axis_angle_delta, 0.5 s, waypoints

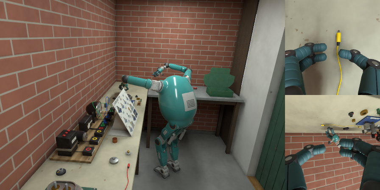R 533 -119 241, 28 75 -59, -92 38 5, 26, tips 0 -22 129, 12 21 130, -12 21 130. L 724 222 46, 55 -19 -81, -63 -74 -25, 23, tips 0 21 130, 12 -19 131, -12 -19 131. Base. Camera -1324 1450 752, 76 -57 -31, -59 -80 4

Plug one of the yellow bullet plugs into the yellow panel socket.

right position: 0.0 0.0 0.0
left position: 2.2 -2.6 -3.3; rotation: 0.02 0.10 -0.99 1.3; gripper: 2.3; thumb: 0.0 0.0 0.0; index: 0.0 0.0 0.0; middle: 0.0 0.0 0.0
base: 0.0 0.0 0.0
